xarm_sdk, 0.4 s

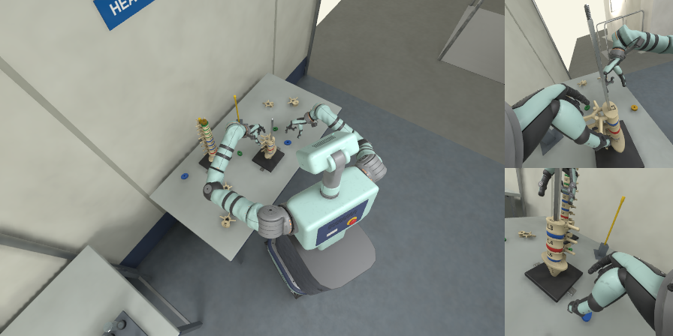R 523 -169 853, -25 42 -87, 82 56 4, 41, tips 13 3 105, 12 76 105, 5 36 62. L 533 26 952, -34 -33 -88, -65 76 -4, 44, tips 13 0 104, 13 -78 105, 5 -36 62. Base. Camera -125 395 2056, 42 -19 -89, -48 -87 -4
right.set_servo_cartesian([523.1, -168.7, 852.6, 177.2, -29.3, 125.7])
right.set_gripper_position(427)
right.move_thumb(13.2, 2.9, 104.5)
right.move_index(12.3, 75.7, 105.2)
right.move_middle(5.5, 36.4, 62.0)
left.set_servo_cartesian([532.8, 25.5, 952.1, -177.7, -28.2, -140.9])
left.set_gripper_position(468)
left.move_thumb(12.9, -0.2, 104.3)
left.move_index(12.8, -77.9, 105.4)
left.move_middle(5.0, -36.4, 62.4)
base.move(0.0, 0.0, 0.0)

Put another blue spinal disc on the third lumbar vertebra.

right.set_servo_cartesian([523.1, -168.1, 852.8, 177.3, -29.2, 125.7])
right.move_thumb(13.1, 3.3, 104.5)
right.move_index(12.3, 75.6, 105.2)
right.move_middle(5.5, 36.2, 61.1)
left.set_servo_cartesian([535.0, 103.0, 932.5, -176.2, -33.4, -115.5])
left.set_gripper_position(470)
left.move_thumb(12.9, 0.4, 104.2)
left.move_index(12.8, -78.1, 105.4)
left.move_middle(5.1, -36.4, 62.5)
base.move(0.0, 0.1, 0.0)
